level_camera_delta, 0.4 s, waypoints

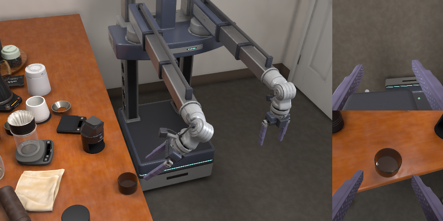R -23 921 864, -68 74 2, 3 0 100, 80. L 459 983 1088, 0 100 0, -95 0 -32, 80. Camera 1795, 2 62 79, 100 -4 0

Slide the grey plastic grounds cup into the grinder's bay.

R499545500500500499500 L500543501500500500500
